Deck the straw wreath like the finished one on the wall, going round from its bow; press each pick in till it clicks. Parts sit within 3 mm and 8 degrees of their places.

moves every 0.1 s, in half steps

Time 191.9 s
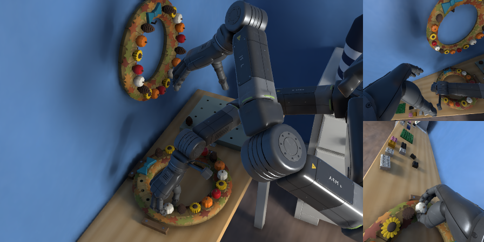C541 R474769460500600500419500441026t515526624i524566625m506566625r490543556l478542551e551725528 L503665476500600500597500476096t515512623i521394624m504394625r487393622l472396602e535651399

Rt500498500i500501500m500501500
Rt500498500i500501500m500501500
Rt500497500i500502500m500502500
R501494501t500496500i499504500m500504500r500500501
R501482501t500495500i499507500m500508500r500497503l500498504
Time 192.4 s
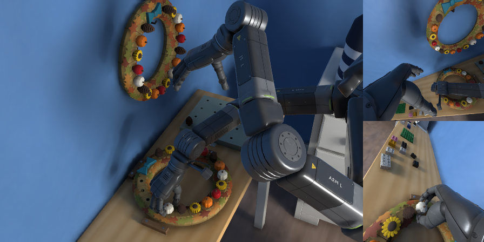C541 R474770461500600501419501441033t515522624i524570625m506570625r490543556l478542551e551725528 L503665476500600500597500476096t515512623i521394624m504394625r487393622l472396602e535651399

R503470503i499506500r500498506l500499503
R509464510i500503500m500504500r500499504l501498506
R520466525t500501501i500499500m500498500r500500503
R537472550r500500502l501499504
R553480574r500500502l500500502
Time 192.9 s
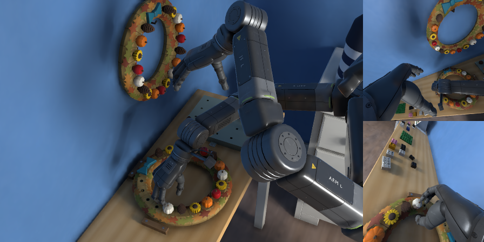C541 R478762466500600501419500441040t515519624i523574625m506574625r490540562l479539558e553722535 L503665476500600500597500476096t515512623i521394624m504394625r487393622l472396602e535651399

R562488587r500500502l500500502e555500588
R564492590499500499500r500500502e562498587
R564494590r500500502e568498582
R564494590r500500502
R563494591
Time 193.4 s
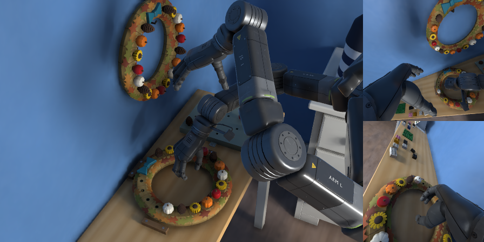C541 R494760491500600500419500441039t515520625i523574625m506573625r490540565l479539560e570722558 L503665476500600500597500476096t515512623i521394624m504394625r487393622l472396602e535651399

R564494590
R564494590
R563494588
R562496590
R563494591e594476542
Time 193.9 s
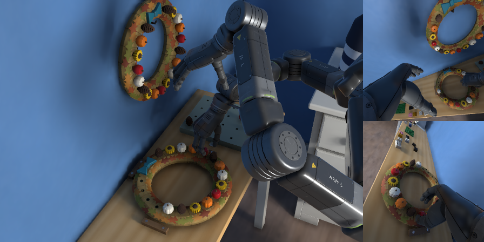C541 R510759515500600500419500441039t515520625i523574625m506573625r490540566l479539560e593720573 L503665476500600500597500476096t515512623i521394624m504394625r487393622l472396602e534651399

R564494590
R563494588
R564496590
R563494591
R564494590
